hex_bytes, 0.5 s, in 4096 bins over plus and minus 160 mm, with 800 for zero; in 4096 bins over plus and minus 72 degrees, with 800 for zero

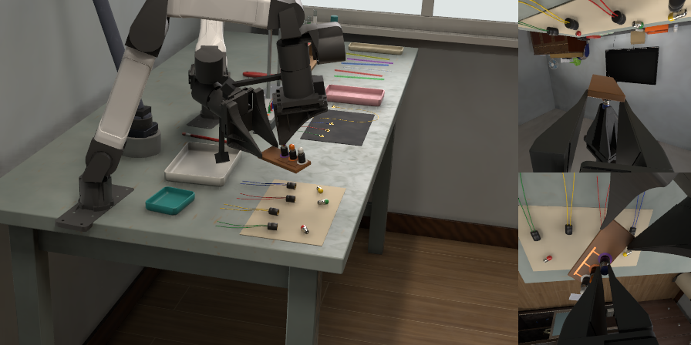R 61 571 1568, 17 98 12, -2 -12 99, 10. L 31 607 1599, 69 23 -69, 72 -24 65, 41. Camera 714, 1 38 92, 100 -3 0

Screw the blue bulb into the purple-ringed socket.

7FF8098077FA7F6E11E2B80080080080180180596E
